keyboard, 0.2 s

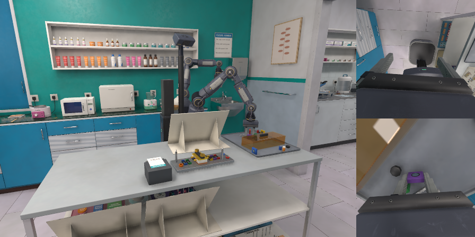R 557 499 1482, 0 100 0, -96 0 28, 39. L 417 152 2080, 0 100 0, 26 0 -97, 110. Base. Camera 537, 0 23 97, 100 1 0

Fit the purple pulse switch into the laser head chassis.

R> a1 r27 s2 e1 x6
